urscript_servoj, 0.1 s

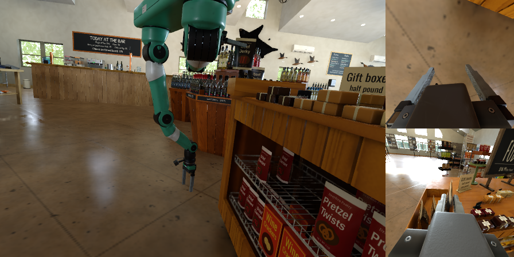R joints -62 78 62 93 102 -139, 423 93 1094, 82 -54 -19, -55 -83 0, 17. L joints 0 5 50 0 -54 0, 229 200 302, 0 0 -100, 0 -100 0, 80. Torso joints 13. Base. Camera -336 -758 896, 50 84 -22, 87 -49 9
servoj([-1.0852, 1.3688, 1.0742, 1.6161, 1.7792, -2.4286]) # right
rq_move(199) # right
servoj([-0.0004, 0.0814, 0.8649, -0.0002, -0.9464, 0.0007]) # left
rq_move(0) # left
set_torso([0.013])
set_base([0.000, 0.000, 0.0000])

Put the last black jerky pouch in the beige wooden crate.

servoj([-1.0467, 1.3473, 1.1033, 1.6447, 1.7532, -2.4373]) # right
rq_move(208) # right
servoj([-0.0013, 0.0826, 0.8637, 0.0000, -0.9462, 0.0015]) # left
